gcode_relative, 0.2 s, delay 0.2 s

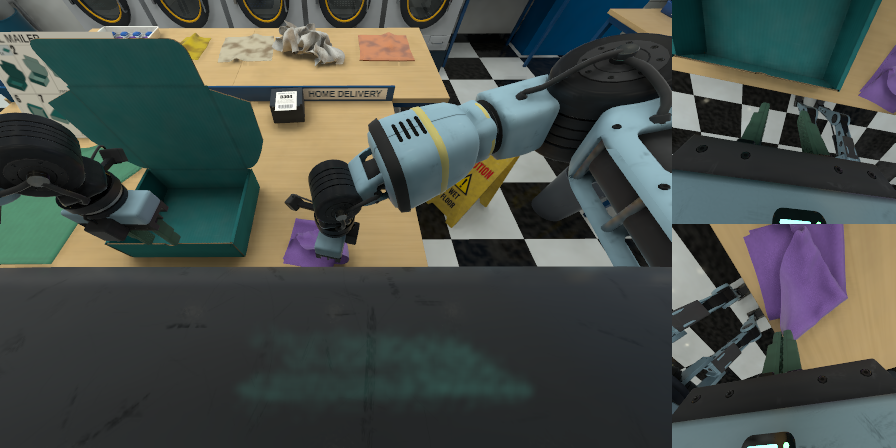R 334 2 91, -1 0 -100, 97 -23 -1, 2. L 325 341 170, 0 1 -100, -2 -100 -1, 41. Base. Head 0 60. Camera 131 0 561, 50 0 -87, 0 -100 0

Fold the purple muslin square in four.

T1 G91 G1 X5.2 Y4.2 Z9.9 A0.0 B-0.3 C-2.6 S0.0
